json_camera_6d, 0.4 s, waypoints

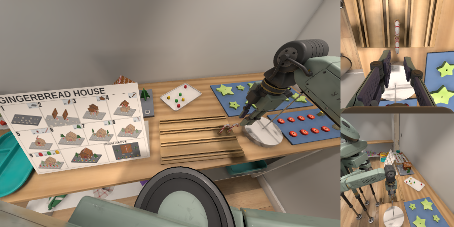R 300 19 471, -3 63 77, -9 -77 63, 24. Base. Head 13 50. Camera 1344, 0 -64 -77
{"arm": {"position": [0.300, 0.019, 0.471], "rotation": [-0.995, 0.055, -0.078, -0.092, -0.772, 0.629], "gripper": 0.024}, "base": [0.000, 0.000, 0.000], "head": [0.220, 0.872]}

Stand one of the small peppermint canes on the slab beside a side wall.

{"arm": {"position": [0.299, 0.046, 0.505], "rotation": [-0.995, 0.054, -0.079, -0.092, -0.766, 0.636], "gripper": 0.024}, "base": [0.000, 0.000, 0.000], "head": [0.219, 0.872]}
